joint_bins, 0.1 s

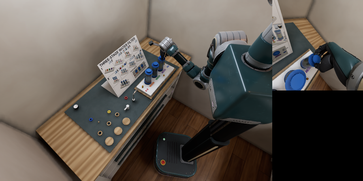R joints -10 14 40 113 -15 -95 59, 281 -527 185, 1 0 -100, -14 -99 0, 25, tips 8 27 123, 26 65 126, 4 67 125, -13 60 121, -27 62 109. Torso joints 897. Base. Camera 345 346 954, 9 -56 -82, -99 -16 0

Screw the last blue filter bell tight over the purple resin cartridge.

121 129 130 133 139 137 117 27 130 129 128 128 127 127 128 128 128 128 128 128 128 128 128 128 128 128 128
